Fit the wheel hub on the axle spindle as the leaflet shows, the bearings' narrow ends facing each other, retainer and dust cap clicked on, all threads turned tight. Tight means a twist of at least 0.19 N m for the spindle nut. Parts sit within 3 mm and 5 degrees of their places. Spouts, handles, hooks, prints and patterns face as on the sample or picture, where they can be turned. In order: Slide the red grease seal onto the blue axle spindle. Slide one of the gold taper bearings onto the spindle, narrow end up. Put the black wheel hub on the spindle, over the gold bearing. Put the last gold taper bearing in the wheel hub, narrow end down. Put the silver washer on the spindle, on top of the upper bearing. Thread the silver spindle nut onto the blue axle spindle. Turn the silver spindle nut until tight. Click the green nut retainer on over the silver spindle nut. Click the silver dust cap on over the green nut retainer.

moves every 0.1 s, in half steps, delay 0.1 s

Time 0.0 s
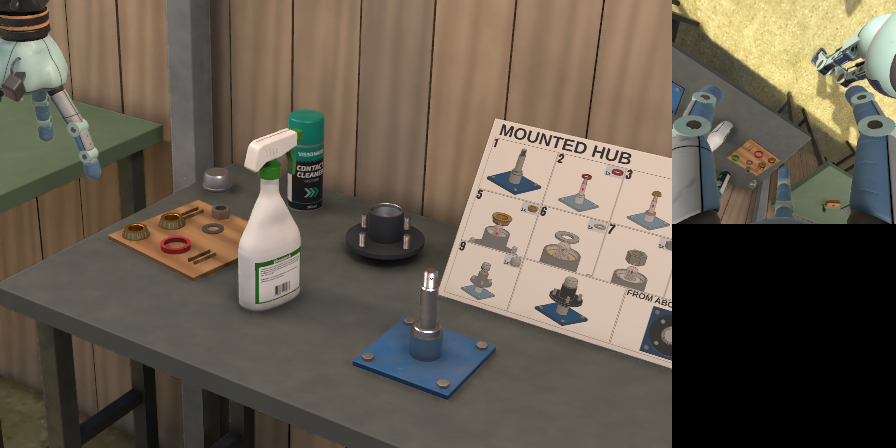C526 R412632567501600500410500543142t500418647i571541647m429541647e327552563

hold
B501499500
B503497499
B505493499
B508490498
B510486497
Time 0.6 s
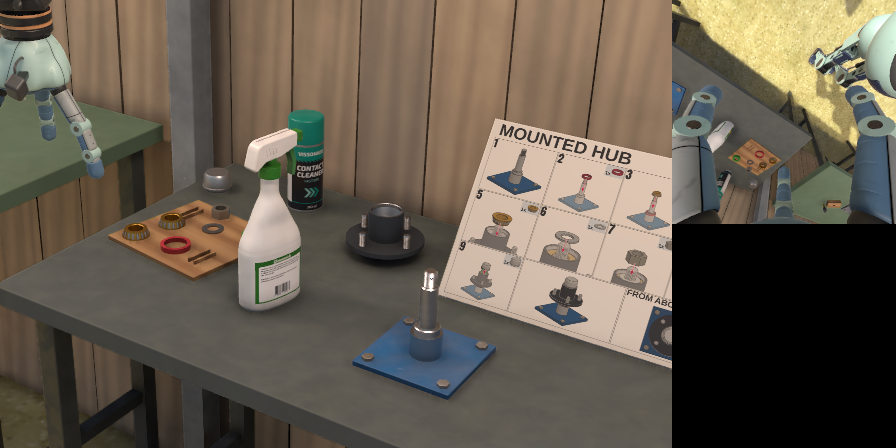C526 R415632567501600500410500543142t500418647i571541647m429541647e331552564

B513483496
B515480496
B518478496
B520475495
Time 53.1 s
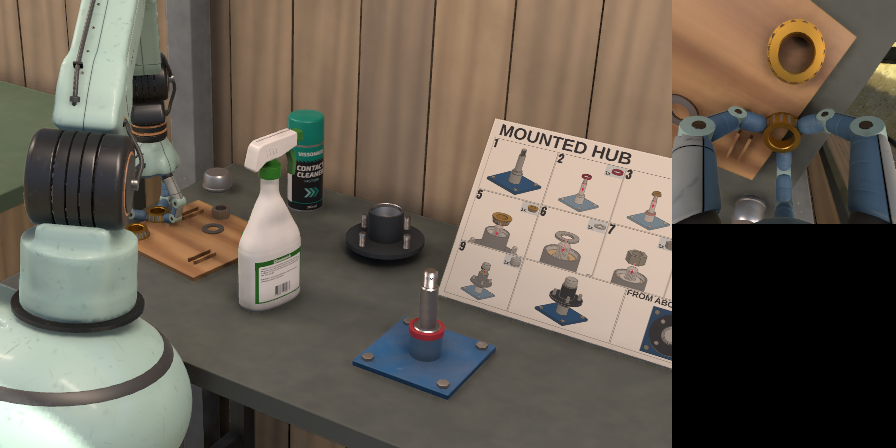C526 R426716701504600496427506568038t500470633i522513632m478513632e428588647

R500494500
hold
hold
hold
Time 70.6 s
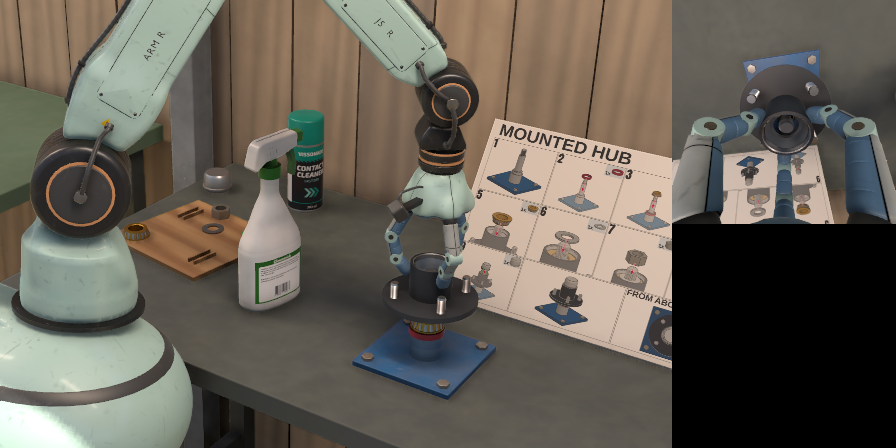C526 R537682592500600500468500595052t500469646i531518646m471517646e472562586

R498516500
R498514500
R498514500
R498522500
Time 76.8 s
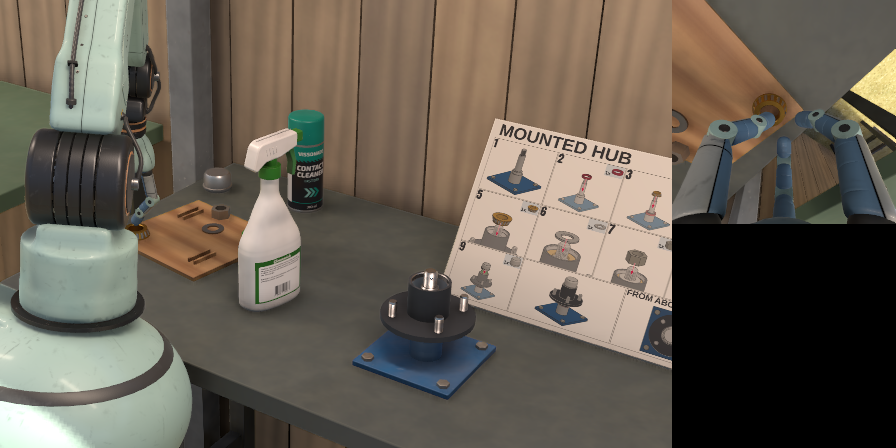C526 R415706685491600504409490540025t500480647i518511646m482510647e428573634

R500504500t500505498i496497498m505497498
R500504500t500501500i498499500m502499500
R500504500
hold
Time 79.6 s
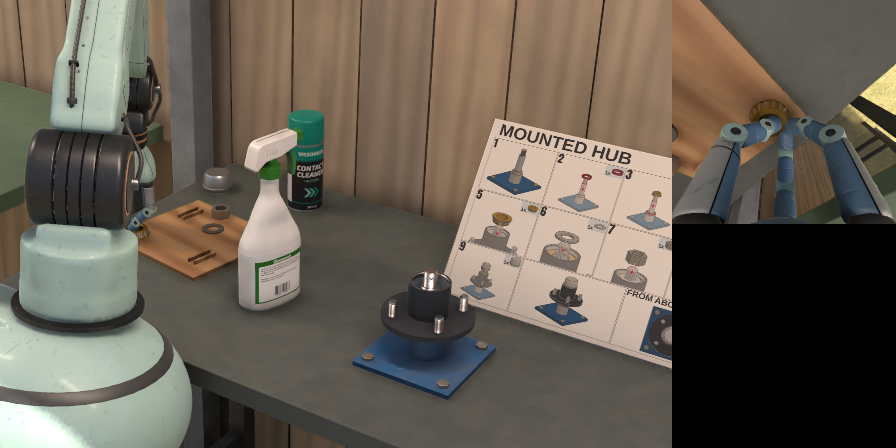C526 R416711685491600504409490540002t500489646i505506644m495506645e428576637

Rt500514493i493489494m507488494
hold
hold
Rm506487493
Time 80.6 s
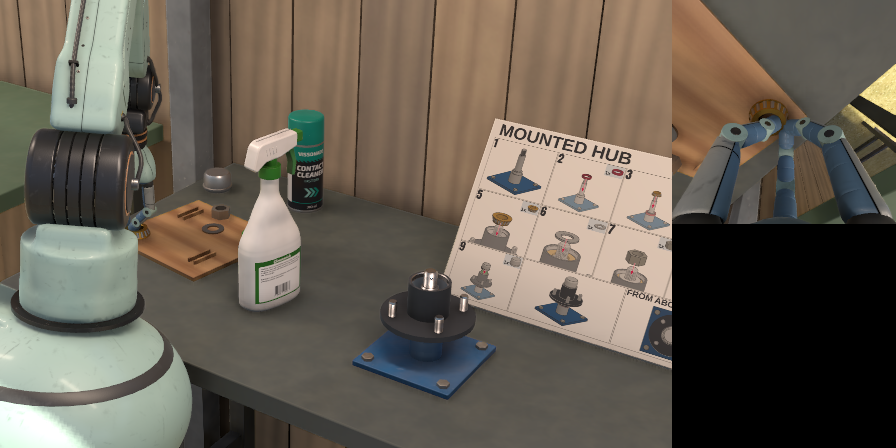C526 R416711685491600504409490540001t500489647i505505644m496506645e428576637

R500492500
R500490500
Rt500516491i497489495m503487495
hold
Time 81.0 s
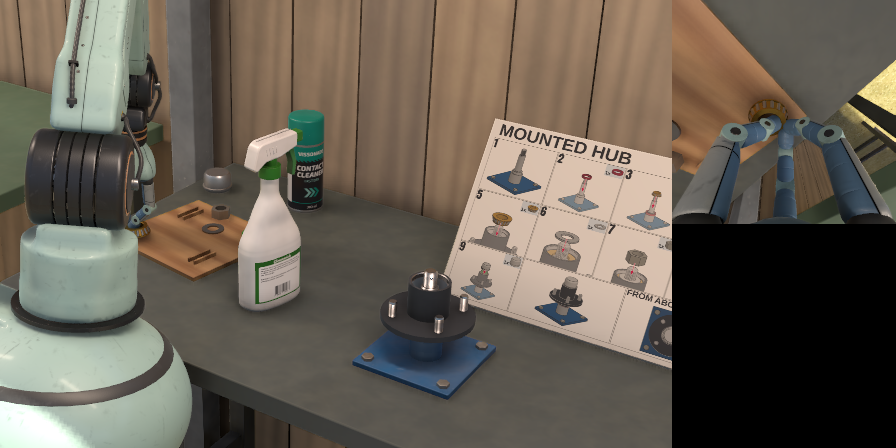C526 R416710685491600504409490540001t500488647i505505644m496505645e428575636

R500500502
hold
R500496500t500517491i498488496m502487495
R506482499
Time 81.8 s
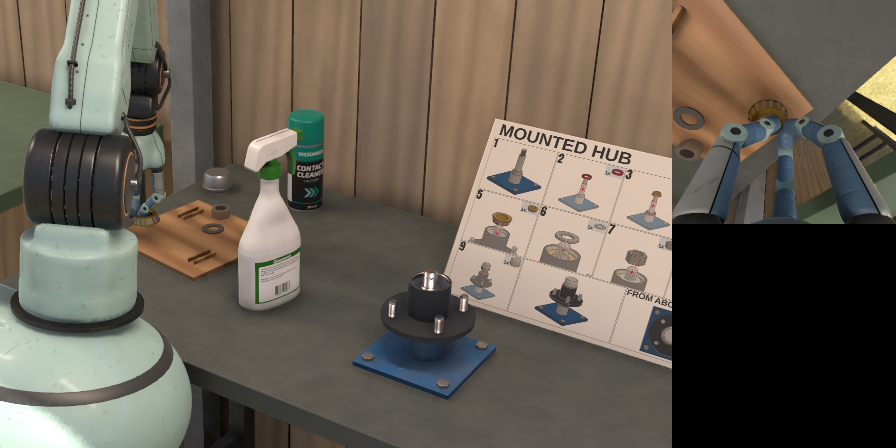C526 R422704685491600504409490540001t500488647i505504645m495505645e430571632

R586494498
R586498498
R587500496
R587498496
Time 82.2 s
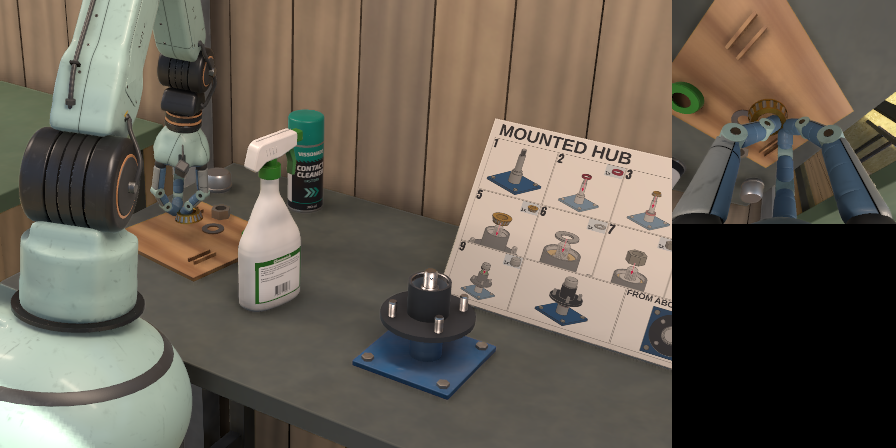C526 R441702684491599504409490540001t500488647i505504645m495504645e439571630

R587498496
R582500497t500518489
R574502497
R553506499
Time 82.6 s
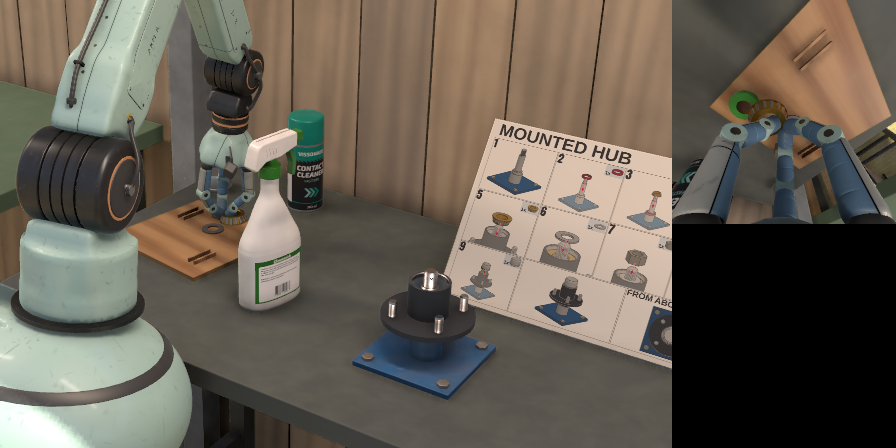C526 R461702683491599504409490539001t500488647i505504645m495505645e449573629

R533512499
R515508499
R504502499
hold
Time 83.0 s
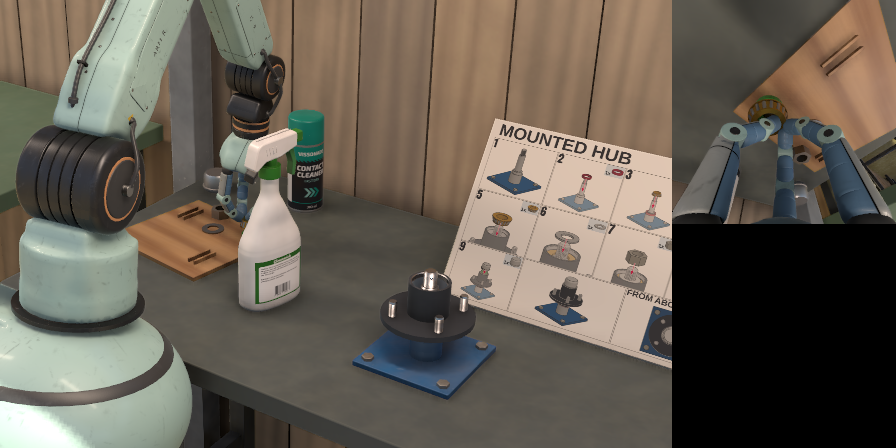C526 R466704683491600504409490540001t500488647i505504645m495504645e452574629

hold
R498506502
R497514504
R499516504
R499514504
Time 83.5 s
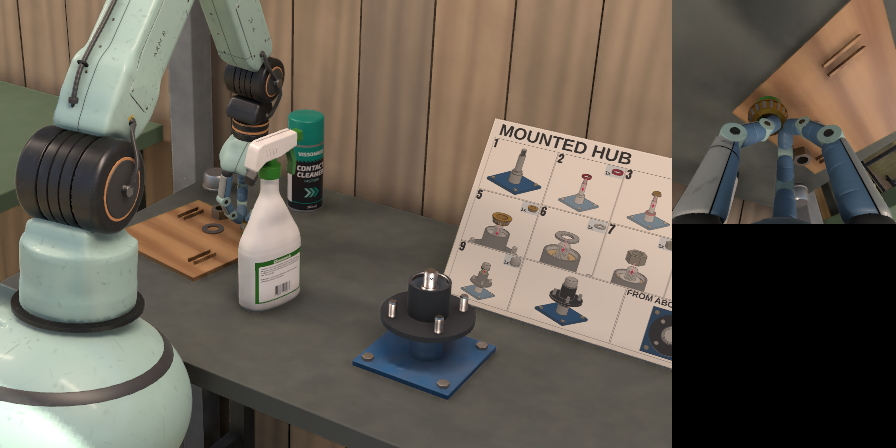C526 R466706683491600504409491540001t500488647i505504645m495504645e452575630

R500510502
R500508500
R500504500
hold
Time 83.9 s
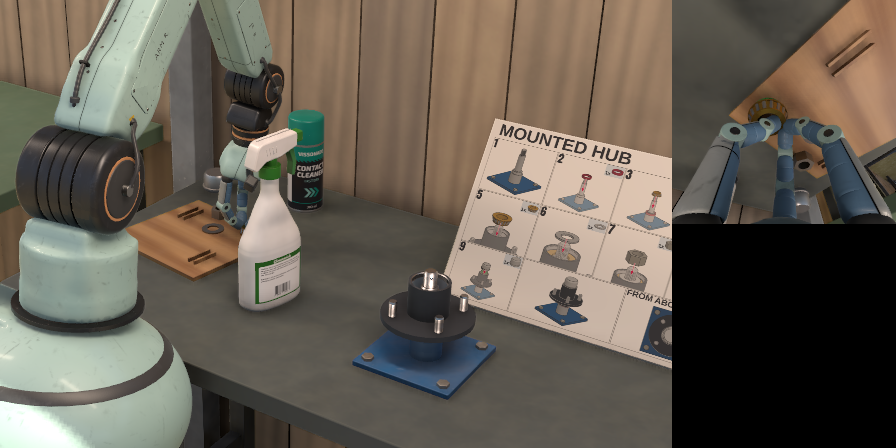C526 R466708683491600504409491540001t500488647i506504645m495505645e452577632

hold
Rt500509495i498495498m502495498
Rt500501500i499500500m500500501
Rt500498500i502501500m498501500
R500502500t500496500i504502500m496502500
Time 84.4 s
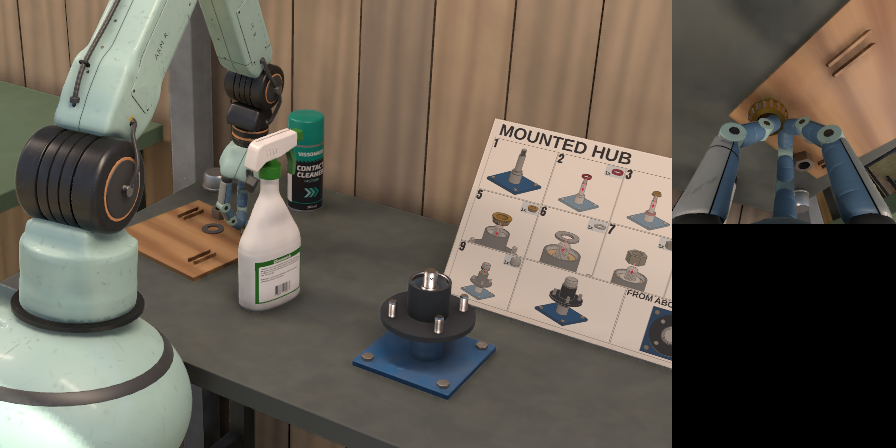C526 R465708683491600504409491540002t500487647i505505645m495505645e452577632

Rt500494499i508503501m491504500
Rt500494499i509504501m489504500
Rt500497499m492503501
Rt500500501i504502501
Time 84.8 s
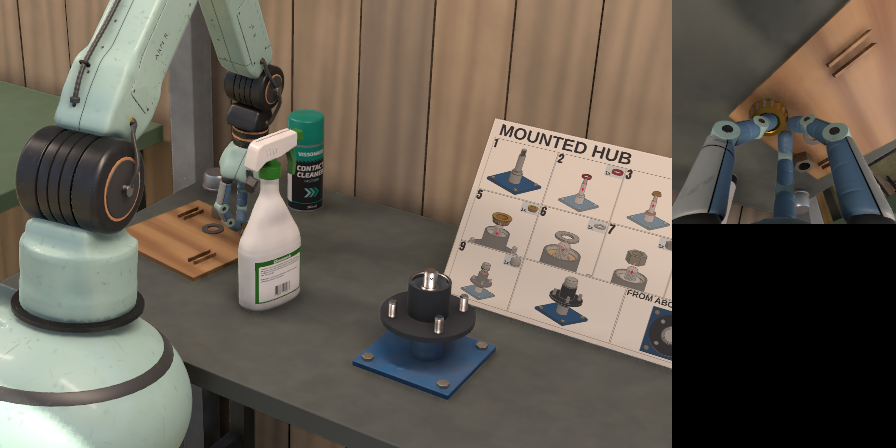C526 R465708683491600504409491540018t500481646i513508645m487509645e452577632

Rt500501500m499500501
Rt500501500
R500494500
R500486500
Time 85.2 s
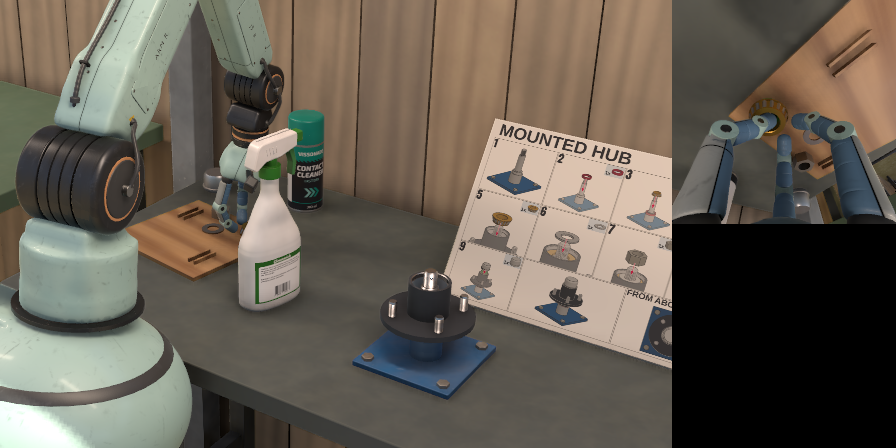C526 R466708683491600504409491540021t500481646i516510646m484509646e452577632

R500482500
R500480500
R500484500
R500492500
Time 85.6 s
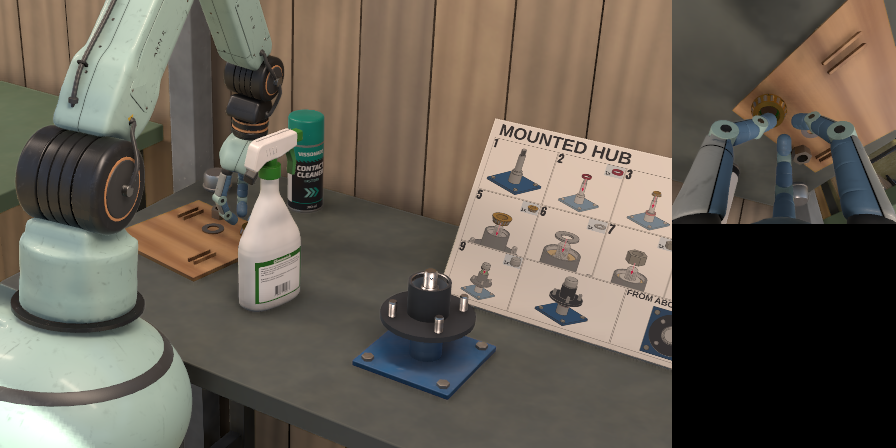C526 R465704683491600504409491540021t500481646i516510646m484509646e451574630

hold
hold
R500496500496500491500t500493500i506503500m494503500
R502492498490500479500t500482500i516509500m484509500
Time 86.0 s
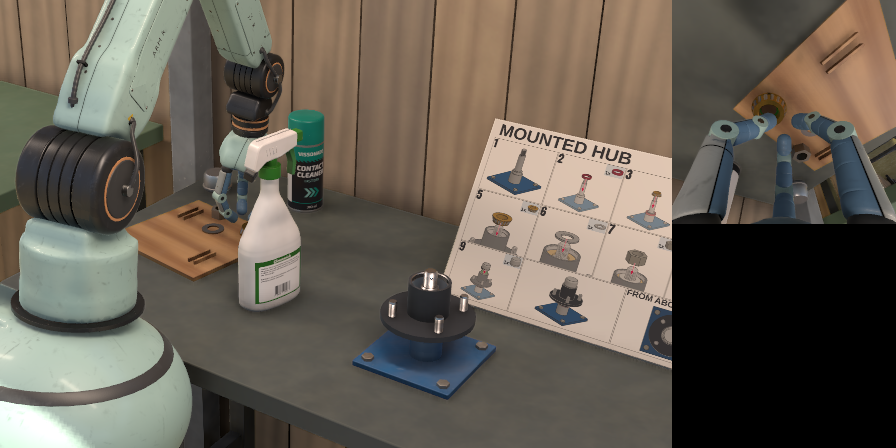C526 R466704683492600503409492540021t500481646i516510646m484509646e451574630

R502490498488500471500t500480500i518510500m482510500
R504492499486498468500
R504494499485498464500i507504500m493504500
R504496499484500460500
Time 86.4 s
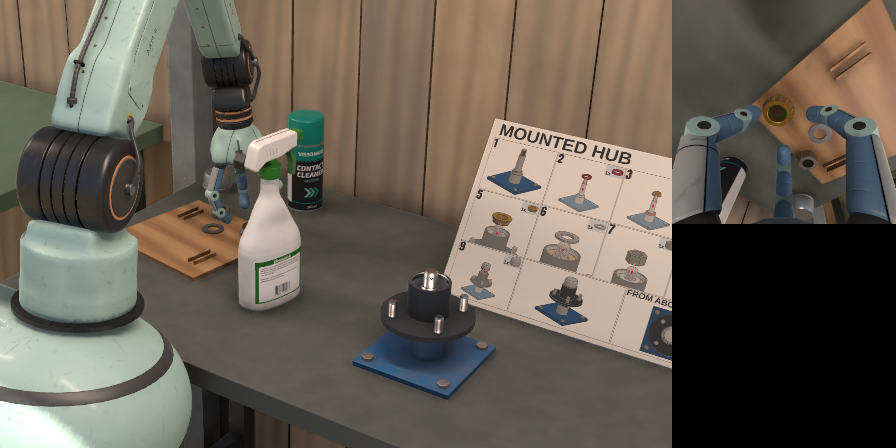C526 R467702682518598492410519538062t500461646i534520646m466519646e444574632

R502496500482500457500
R504498501481500455500
R504500499481500455500
R504502499483500455500
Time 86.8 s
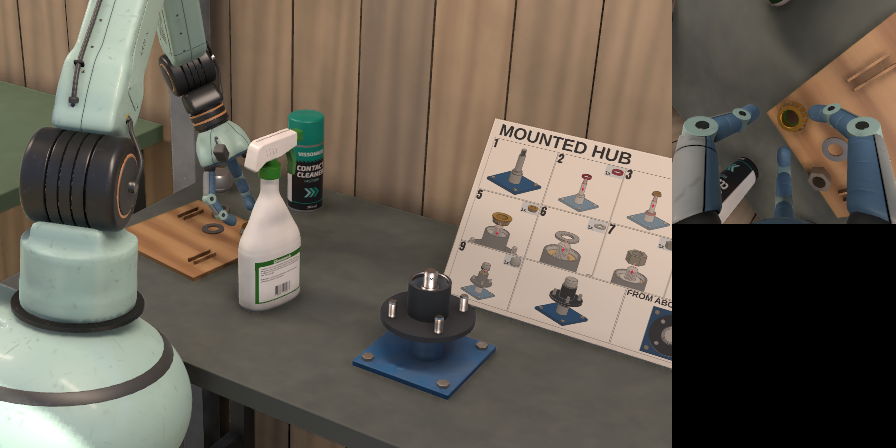C526 R469701682544588481419548534063t500460646i534520646m466520646e438578638

R504502501483500455500
R502502500482500457500
R502506498484500462500
R502508498485500466500
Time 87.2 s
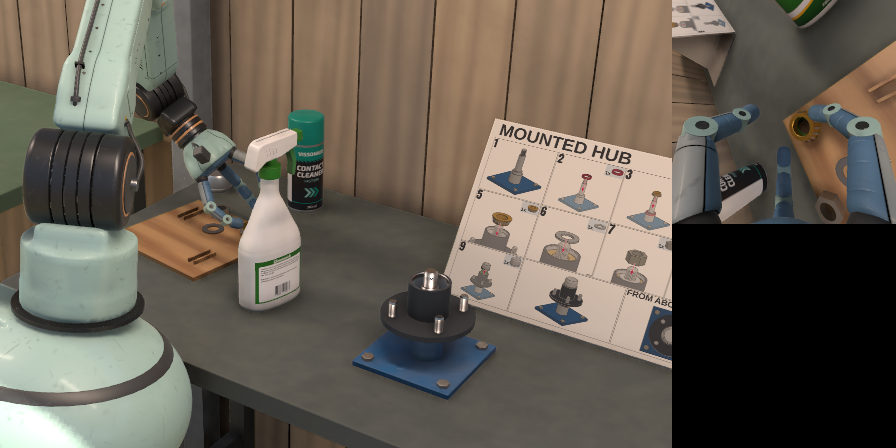C526 R470700681571563469442577525063t500460646i534520646m466520646e430591649

R502508498488498471500
R502508498491498476500
R500506500495500485500
hold
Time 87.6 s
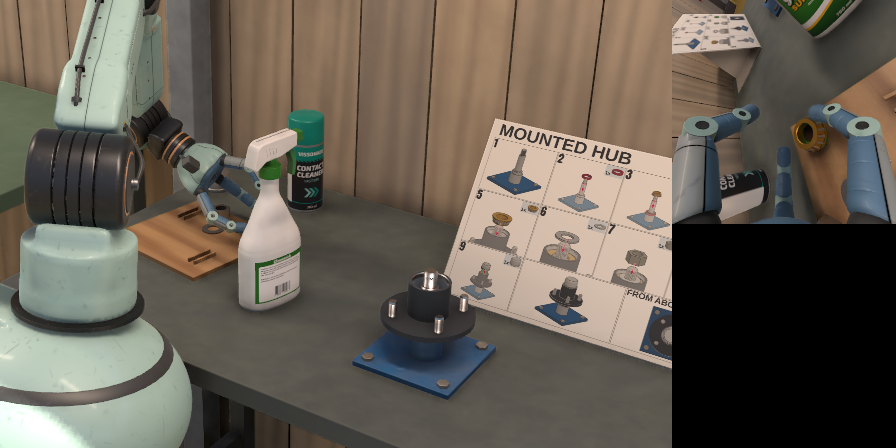C526 R471702681581548466456588519063t500460646i534520646m466520646e427599654

hold
hold
R500512498
R498524498
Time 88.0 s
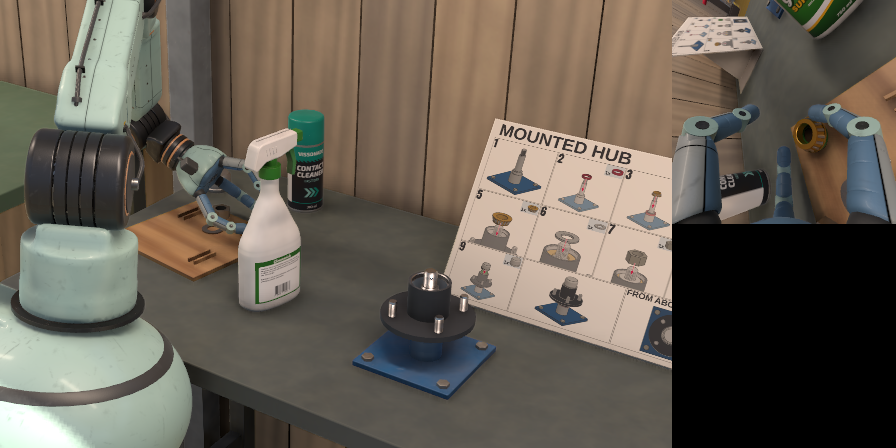C526 R471703681581547465457588519063t500460646i534520646m466520646e426601655

R498526500
R498524500
R498520500
R500512500
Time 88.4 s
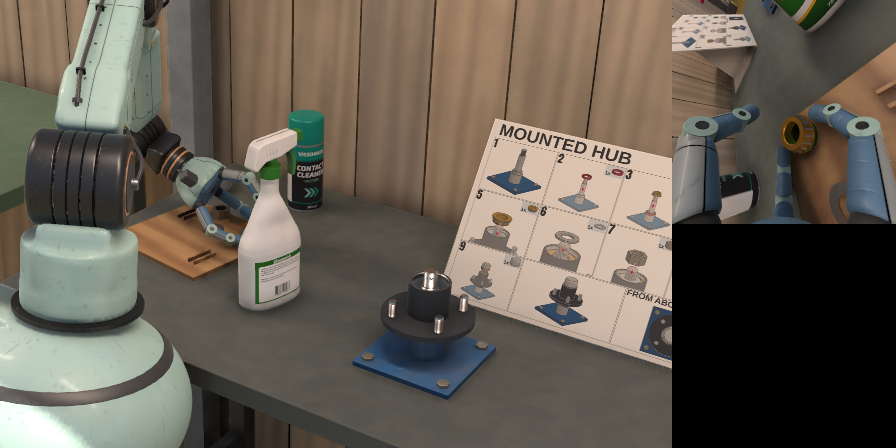C526 R470707681581547465457588519063t500460646i534520646m466520646e426605656

hold
hold
R502500498
R502498498
hold
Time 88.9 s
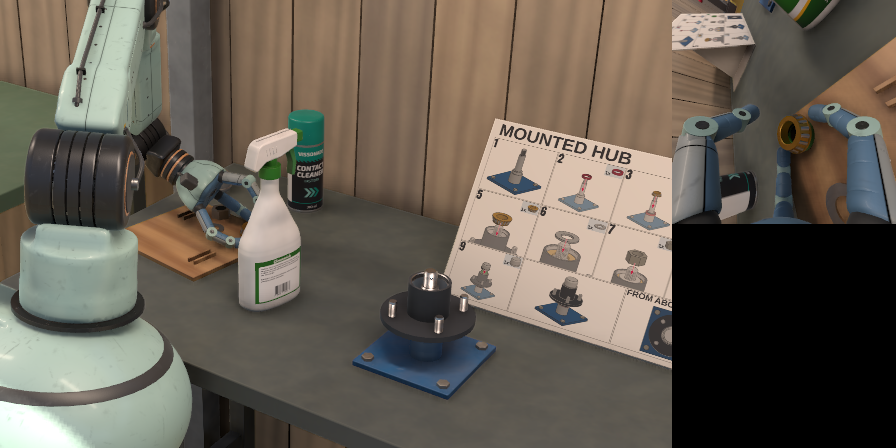C526 R471708681581547465457588519063t500460646i534520646m466519646e426606657

hold
hold
Rt500512500i490494500m510494500
hold
Rt500512500i490494500m510494500
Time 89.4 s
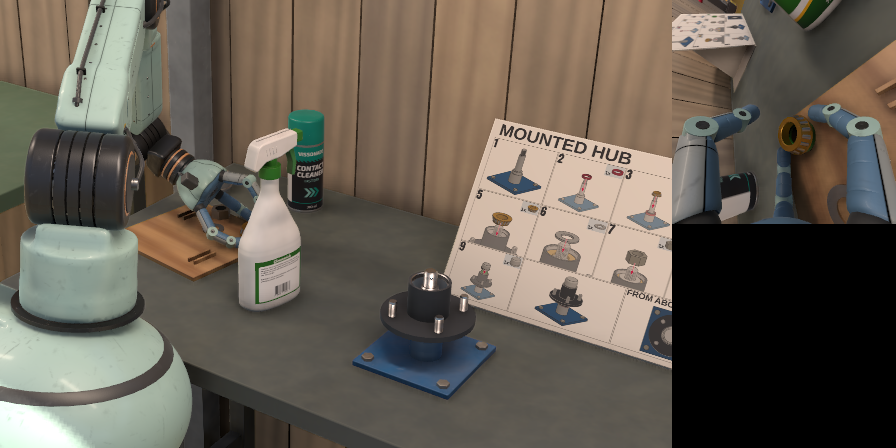C526 R471708681581547465457588519054t500466647i531518647m469517647e426605657

Rt500512500i501501500m499501500
Rt500501499i494498498m506498498
Rt500504497i487494495m513494495
Rt500507495i480489492m521490492
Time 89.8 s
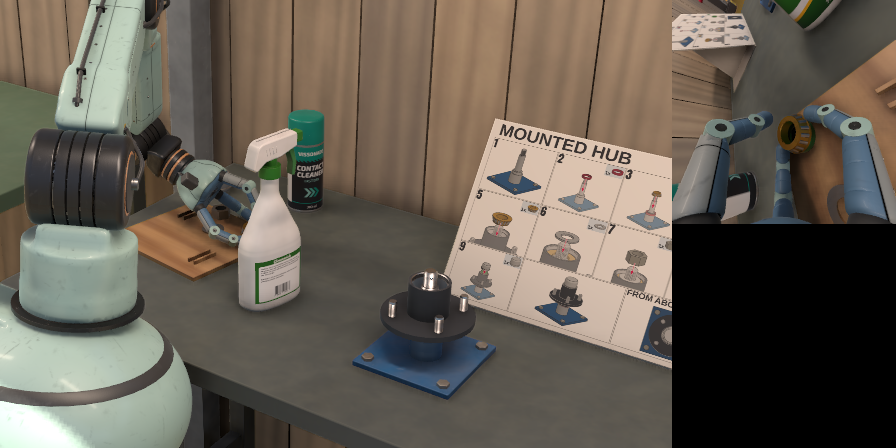C526 R471708681581547465457588519045t500476646i530516647m470516647e426605657

Rt500510495i479490491m521490491
Rt500506497
Ri479495493m520494493
hold
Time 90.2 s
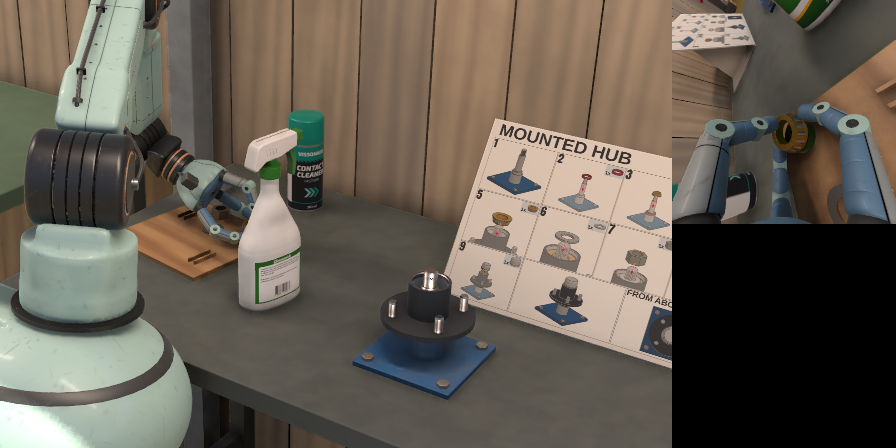C526 R471708681581547465457588519034t500485641i529509645m472509645e426605657

hold
hold
Rt500500501
hold
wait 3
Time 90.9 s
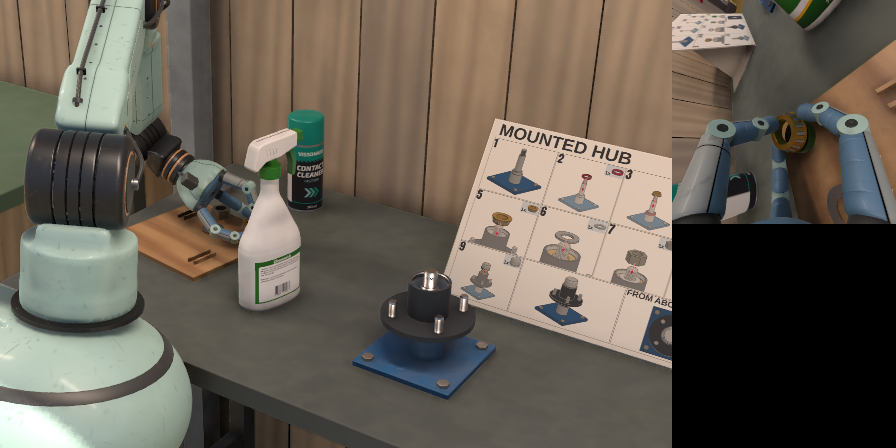C526 R471708681581547465457588519034t500485642i529508645m472508645e426605657

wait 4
R500496500
R500494500
R500490500
R500490500
R500494500
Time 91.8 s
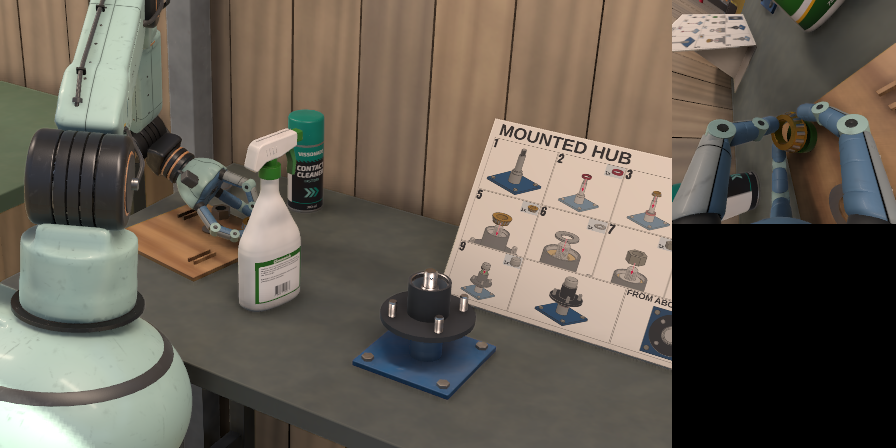C526 R471707681581547465457588519034t500485642i529508645m472508645e426604656

R500498500
R500498500
hold
R498496500500500502500
R494482499504500511500
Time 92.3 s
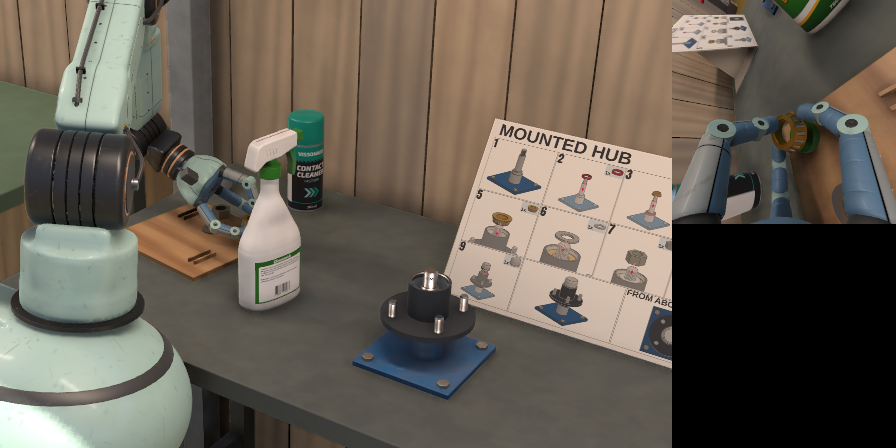C526 R471706681581547465457588519034t500485642i529508645m472508645e426604656

R488468499511500525500
R472468498518500541500
R456478495520500551500
R448488495523502556500
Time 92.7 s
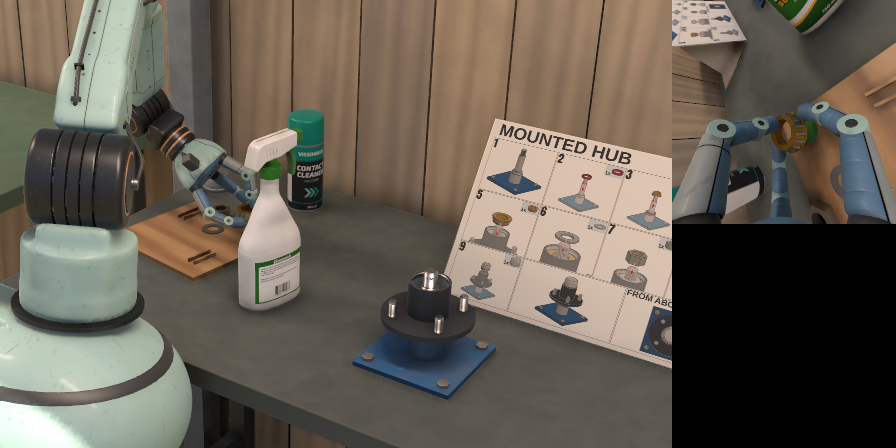C526 R466701681568567471438574527034t500485642i529508645m472508645e429586646

R446496495524502558500
R446500495524500560500
R446502495523500558500
R446502495523502558500
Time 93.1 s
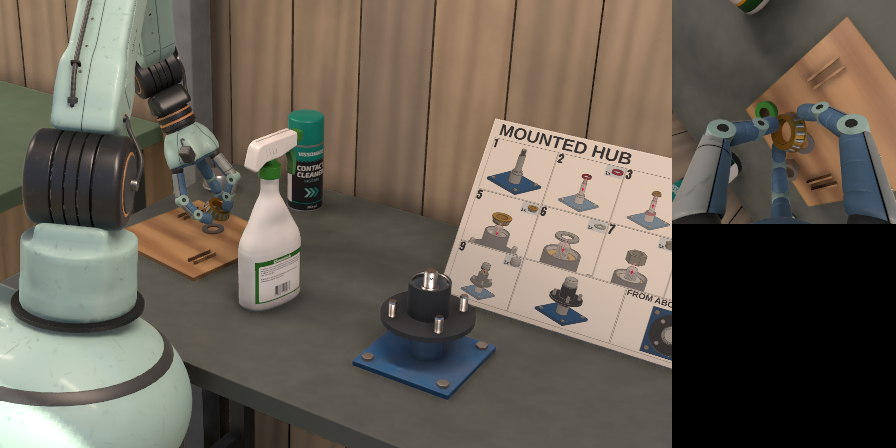C526 R453701680533593486414535537033t500485642i529508645m472508645e434573634

R446504495522502560500
R450506494523500556500
R456510495522500552500
R462520496520500551500
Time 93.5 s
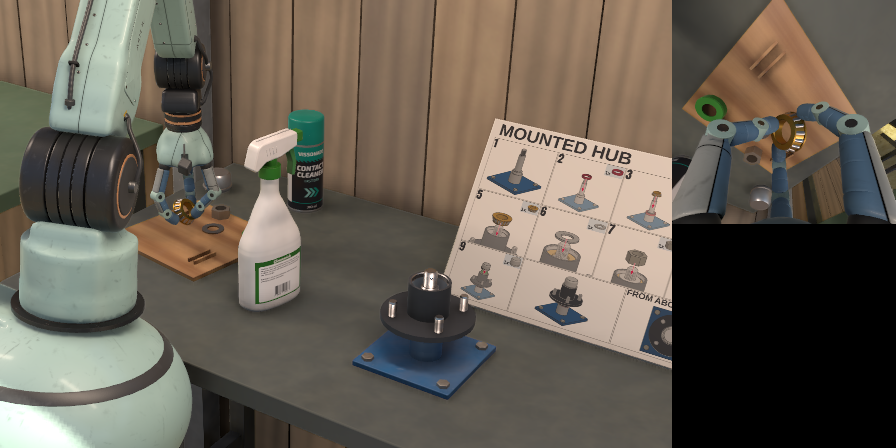C526 R440702679492600503408491539033t500485642i529508645m472508645e440569627

R472534496520500549500
R484536499516502538500
R494528501510502522500
R498516500506500511500
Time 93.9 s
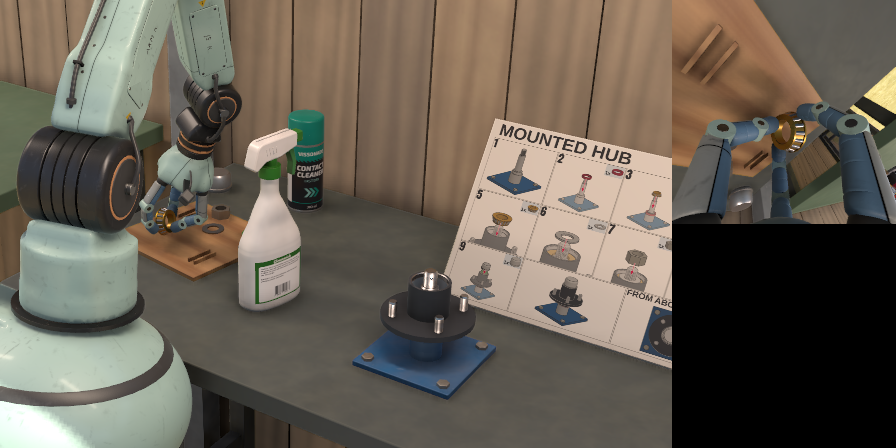C526 R434708679463591516416459536033t500485642i529508645m472508645e448574631

R500506500
hold
hold
R505502497t500498500i482498494m517498494
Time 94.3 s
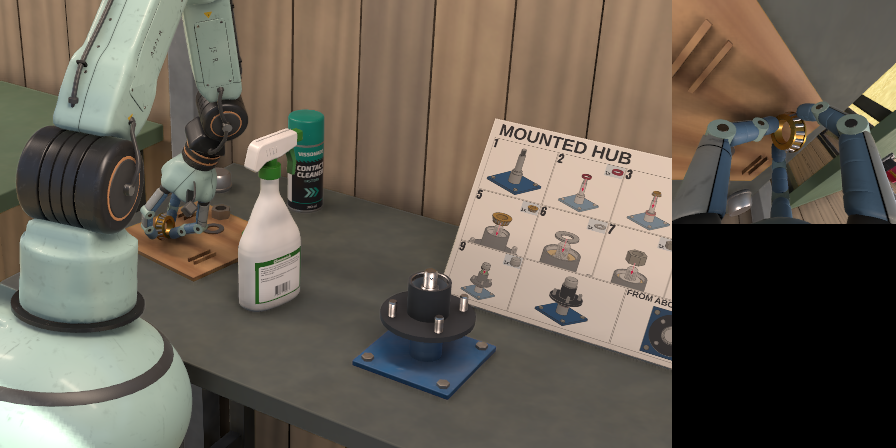C526 R434709679460590518417456535033t500485642i529508645m472508645e449575632

R509504494t500495501i485500496m514500496
R511506494t500493503i488502498m511502498
R511504494t500497502
R507502497t500499502i500501502m500501502
